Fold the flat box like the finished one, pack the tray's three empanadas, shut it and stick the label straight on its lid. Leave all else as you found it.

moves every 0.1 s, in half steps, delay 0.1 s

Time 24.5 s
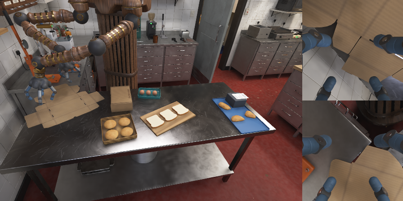C536 R324679588496595530513530406109t500436679i565500679m500564679r436500679e246567612 L303681499477597490589525539109t500564679i564500679m500435679r435500678e420584511

hold
hold
R502498504
R504498505
hold
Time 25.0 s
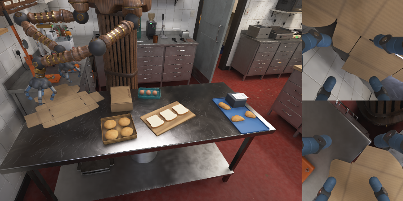C536 R324679588496595530513531406109t500436679i565500679m500564679r436500679e246567612 L303681499477597490589525539109t500564679i564500679m500435679r435500678e421584510

hold
hold
hold
B498504501
B492515504
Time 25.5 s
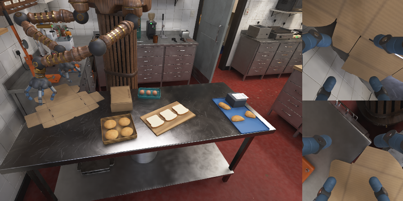C536 R325679588496595530513531406109t500436679i565500679m500564679r436500679e246567612 L303681499477597490589525539109t500564679i564500679m500435679r435500678e421584510

B485529507
B480537508
R514494503 L516490502 B480538508
B484530507
B492516504
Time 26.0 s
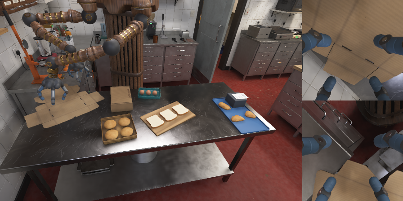C536 R347679589495595530515531406109t500436679i565500679m500564679r436500679e264567610 L328679499476597489587526541109t500564679i564500679m500435679r435500678e442583513

hold
hold
hold
hold
hold
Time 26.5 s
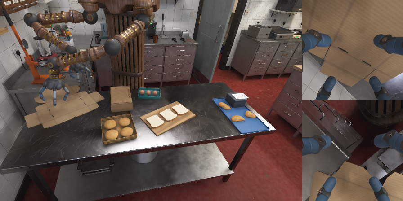C536 R345680589496595530516531406109t500436679i565500679m500564679r436500679e268567611 L327681499478597489588525541109t500564679i564500679m500435679r435500678e445584515

hold
hold
hold
hold
R499538503 L499536503
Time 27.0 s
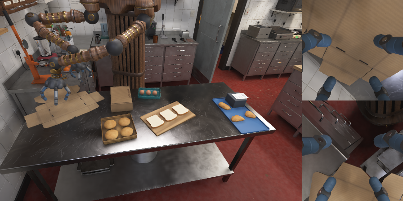C536 R348680589495595530516531406109t500436679i565500679m500564679r436500679e268567611 L329680499477597489587526542109t500564679i564500679m500435679r435500678e446584515

R503572501 L502570504
R504572500 L504574505e484546520
R503556501 L505554502e489530515
R503540503 L504536500e486522513
R502528504 L503526503
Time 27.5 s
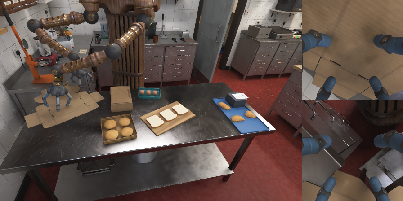C536 R347696589495595531516531406109t500436679i565500679m500564679r436500679e269578610 L329696499477597489587525542109t500564679i564500679m500435679r435500678e443592518

R488514503 L502514504
R477504501500498500500 Lt500502501
R470498500 L501512502t500504501
R470498500500498500500
R467498499500496500500e494478511 Lt500505501
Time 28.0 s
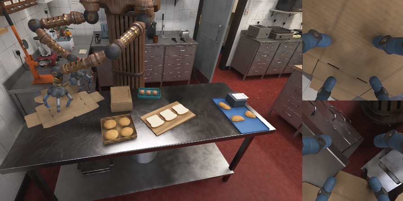C536 R342699590495595530517531406109t500436679i565500679m500564679r436500679e269579612 L329697499479597490588523542107t500562678i564500679m500435679r435500678e442593519

R460498498500494500500e491472515
R441498495500492500500e492470521 Lt500507502
R422498490499488503500m496501500e489460524
R413498485499484503500m495501500 Lt500510502
R413498479501484502500m494501500 Lt500511502
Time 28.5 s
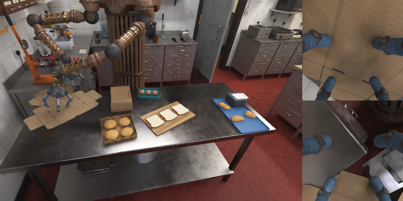C536 R325699588492595530526531408110t500436679i565500679m503564679r436500679e266571618 L329697499479597490588524542104t500559678i564500679m500435679r435500678e442593519

R417498473501484502500e490502539 Lt500512502
R419498467498484501500m494501500e491508541 Lt500513503
R422496464498484501500m494501500 Lt500514503
R421492458499484503500 Lt500515502
R427492451499484503500 Lt500514502
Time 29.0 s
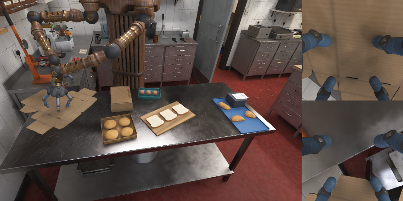C536 R302698579488595528542531414109t500436679i565500679m501564679r436500679e264566626 L329697499479597490588524542107t500562679i564500679m500435679r435500678e442593519

R430494447499486503500m494501500 Lt500514502
R433496444499486503500m494502501e506494473 Lt500513502
R435498441499484503500e507494466
R440498436499484503500 Lt500513501
R445498432499484503500
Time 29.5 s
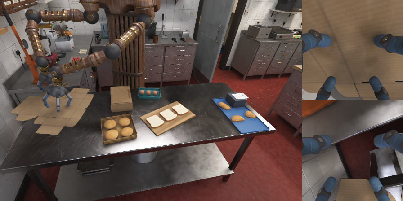C536 R283697563483595526555531422109t500436679i565500679m500564679r436500679e265563620 L329697499479597490588523542110t500565679i564500679m500435679r435500678e441593519

R450500428499484503500m494502500 Lt500512501
R454500424497484503500e515510454
R458500422497486503500m493508500e518514446 Lt500510501
R464502420499486503500m494508500e521520443 Lt500509501
R472500419499484503500e523522447 Lt500508501
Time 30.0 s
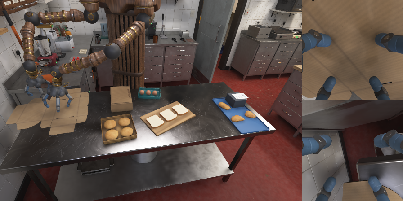C536 R269697543480595523567530432105t500436679i565500679m501560678r436500679e268565609 L329697499479597490588523542112t500567679i564500679m500435679r435500678e441592520

R475498415499484503500m493510501e527524441 Lt500508501
R480500413499484503500m494509501e531524441 Lt500507501
R487500414497484503500e533526440 Lt500506501
R491500413497484503500m495510502e538528436
R499500411498484501500e542532436 Lt500505501
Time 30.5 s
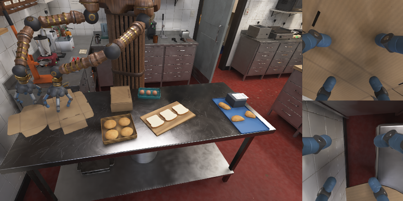C536 R262697519476595519577531445110t500436679i565500679m498565679r436500679e276571594 L329697499480597490588523541112t500567679i564500679m500435679r435500678e441593519

R505498411498484501500m497507501e548530434
R510498411497484503500e552530434 Lt500504502
R517498412497484503500m498505500e557534434 Lt500504502
R521498417498484501500m498505500e561534435 Lt500504502
R522500434498486501500m499504500
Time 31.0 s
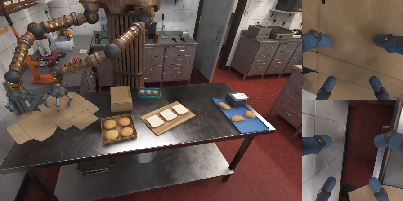C536 R263697494473595515585531458112t500436679i565500679m498566680r436500679e288578577 L329697499480597490588523541110t500565679i564500679m500435679r435500678e441593519

R519500453496490502500 Lt500504501
R518498462496492502500
R517498464498494501500m498505500
R519498464498494501500
R519494468498494501500m498505500 L502508504
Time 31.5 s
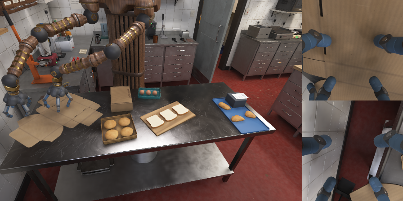C536 R267697481472595512589530466110t500435679i565500679m500565679r436500679e299583567 L329697499480597490588523541109t500564679i564500679m500435679r435500678e441593519

R509474490 L502486504
R499454518498504501500m498504500e477464512 L506460504
R503444542496506495500m501499499 L525442502501500502500t500499500
R521446559494502485500m502496499 L546438502502500495500t500497499
R534458570492500475500m502496500 L571448498506500489500e542464476
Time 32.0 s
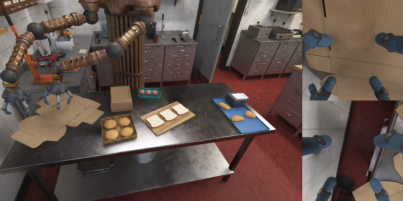C536 R269688483474596509590528465113t500436679i565500679m499568679r436500679e294576570 L332689499479597490588523542113t500568680i564500679m500435679r435500678e446589516

R547470574491500469500 L590458496509500485500t500498499e548470475
R551476574490498467500 L597464493510500483500e552474478
R553476573488498466500 L599466493509500481500e549474481
R552476576488498466500 L599466493509500481500e543474484
R548478573490498467500 L592466496509500481500e538480488
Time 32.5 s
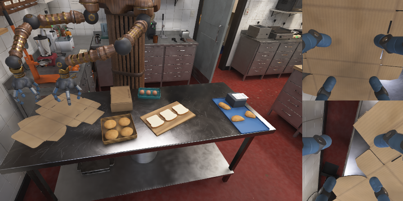C536 R282681502501600499594499466110t500436679i565500679m500565679r436500679e274568596 L357678498493600496590508543110t500565679i564500679m500435679r435500678e461579509

R532486545495498478500 L558478499e519488494
L522492500
L504500498503500497500
L502502499
R503498503
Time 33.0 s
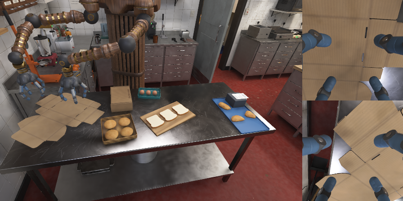C536 R287678509513599495593486467110t500436679i565500679m500565679r436500679e268569610 L367675497500600500590500543110t500565679i564500679m500435679r435500678e468576507

hold
hold
L505496502
R508496503 L507498501
L506498499
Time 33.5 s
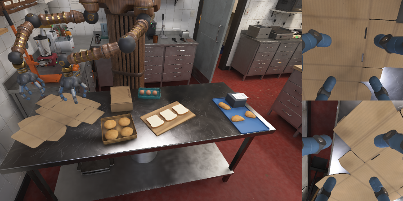C536 R288678510513599495593486467110t500436679i565500679m500565679r436500679e268569610 L367674498500600500590500543110t500565679i564500679m500435679r435500678e468576507

hold
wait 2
Rt500498500i502500501m500501500r497500501
Rt500489502i517500502m500510502r480500503
Rt500475503i542500500m500526503r457500499
Rt500463501i563500488m500537501r439500488
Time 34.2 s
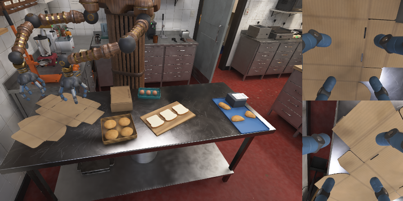C536 R288678510513599495593486467122t500429681i574500681m500571680r424500681e268569610 L368674497500600500590500543110t500565679i564500679m500435679r435500678e469576506

Rt500468498i561500478m500533498r445500482
Ri541500479m500521497r467500485
Rt500491498r482500489
Rt500496499i508500494r489500491
Rt500498499m500501499r492500493
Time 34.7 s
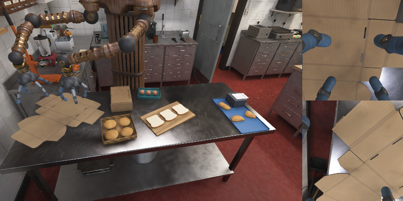C536 R288678510513599495593486467196t500391679i645500659m500609679r360500663e268569610 L368674497500600500590500543110t500565679i564500679m500435679r435500678e469576506

R504504498500502500500t500510500m500496500 L500504496
R508516488t500513500m500490500 L493518479498502501500
R508526479500502500500t500512500m500489500 L488530466
R509530475500504500500t500508499m500490499 L487534460500502500500
R509530475m500490499e517522464 L486532458500504500500
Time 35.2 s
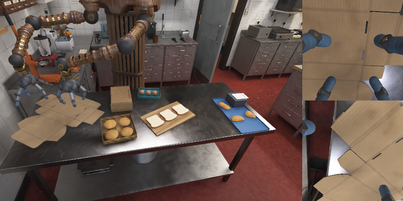C536 R289683507514599496593486465176t500403679i645500658m500599680r355500657e270572607 L366679492500600500591500542110t500565679i564500679m500435679r435500678e466579507

R511530476499502503500t500504500m500489500 L485532461e465522515
R510526478499504503500t500505500m500488500 L488530462498502501500e459520515
R510526478498504501500t500507500m500488500 L486532462498504501500
R508528479498504501500t500508500m500488500 L486532462
R508528479t500508500m500488500 L489532463498502501500
